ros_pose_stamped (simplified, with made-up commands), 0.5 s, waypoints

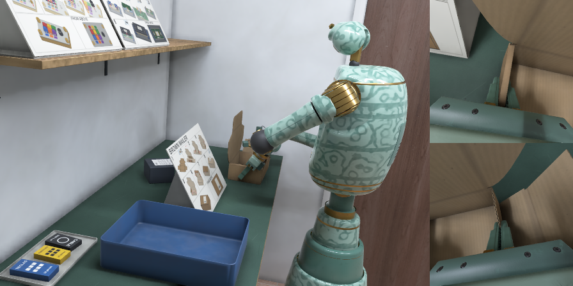R 470 -223 861, 58 10 -81, 16 -99 0, 3. L 443 3 848, 54 10 -84, 15 -99 -2, 11. Base. Camera -123 1699 1499, 37 -89 -27, -91 -41 8
right_pose: {position: {x: 0.4699, y: -0.2234, z: 0.8613}, orientation: {x: -0.947, y: -0.075, z: -0.310, w: 0.027}}
right_gripper: {position: 0.0027}
left_pose: {position: {x: 0.4430, y: 0.0027, z: 0.8479}, orientation: {x: -0.956, y: -0.070, z: -0.283, w: 0.031}}
left_gripper: {position: 0.0110}
base: {forward: 0.0000, left: 0.0000, turn_left: 0.000}

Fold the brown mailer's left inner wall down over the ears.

right_pose: {position: {x: 0.4436, y: -0.2302, z: 0.9025}, orientation: {x: -0.948, y: -0.075, z: -0.307, w: 0.032}}
right_gripper: {position: 0.0351}
left_pose: {position: {x: 0.4449, y: 0.0029, z: 0.8427}, orientation: {x: -0.951, y: -0.073, z: -0.298, w: 0.028}}
left_gripper: {position: 0.0091}
base: {forward: 0.0000, left: 0.0001, turn_left: 0.001}
